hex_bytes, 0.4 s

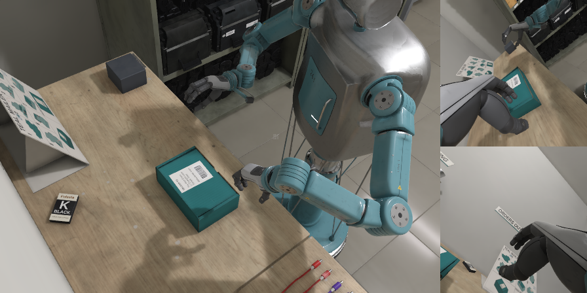R -32 984 980, -71 47 -53, -39 -88 -26, 49, tips 15 15 124, 21 79 125, 4 79 126. L 140 982 647, 0 100 0, 73 0 -69, 50, tips 15 -14 125, 21 -79 125, 4 -79 125. Base. Camera 1169, 4 77 63, 100 -5 0

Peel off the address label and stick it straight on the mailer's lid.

done
